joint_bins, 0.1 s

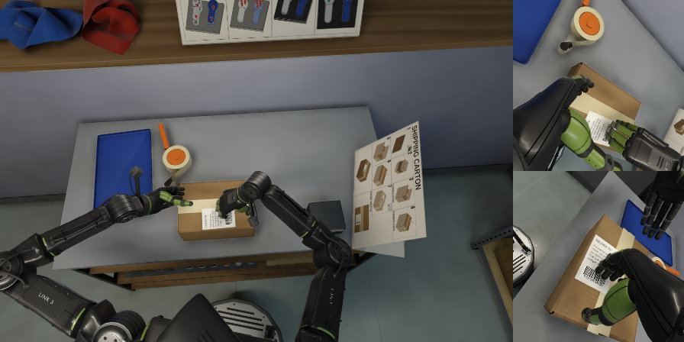R joints 73 12 -67 82 87 -84 -38, 460 44 142, 4 -15 -99, -21 96 -16, 62, tips 15 7 124, 21 85 126, 4 83 126, -13 87 122, -26 83 111. L joints 113 77 -114 125 86 -44 131, 459 200 229, 25 -89 -39, -51 -46 72, 96, tips 15 26 115, 21 -120 115, 4 -121 116, -12 -121 113, -28 -116 93. Torso joints 458. Base. Camera 105 -84 1237, 43 7 -90, 18 -98 1

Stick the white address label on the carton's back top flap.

127 130 127 129 128 129 127 170 128 128 128 128 128 128 128 128 128 128 128 128 128 128 128 128 128 128 128 128 128 128 255 128 128 128 128 128 128 128 128 128 128 128 128 128 128 128 128 128 128 128
